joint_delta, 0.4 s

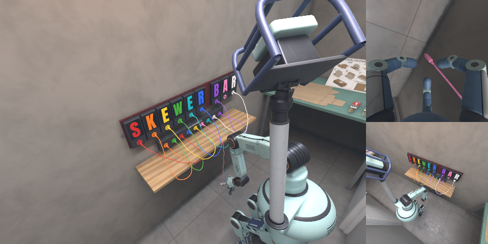R joints 13 98 92 -12 -56 -2, 363 -75 348, 59 1 -81, 81 0 59, 45, tips 0 -31 134, 26 15 133, -26 15 133. Torso joints 196. Base. Camera -203 681 1661, 68 -47 -56, -62 -78 -10

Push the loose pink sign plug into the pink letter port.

R486522415503562518493t500501500i497498500m504498500 B500500500
